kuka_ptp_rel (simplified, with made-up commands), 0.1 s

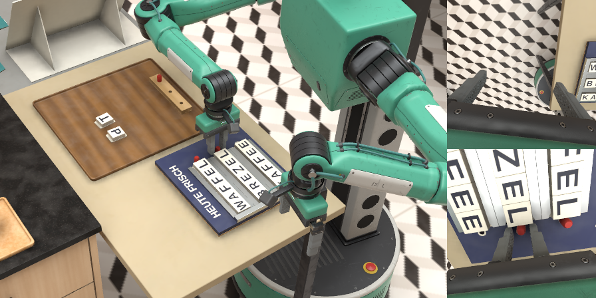R joints 75 13 -88 113 -104 94 -3, 418 47 38, 0 1 -100, 98 21 0, 27. L joints 141 84 -123 107 100 -106 23, 453 530 252, -1 0 -100, 0 -100 0, 110. Torso joints 582. Base. Camera 1032 1350 1421, -32 -65 -69, -91 40 4

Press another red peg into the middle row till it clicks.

; hold
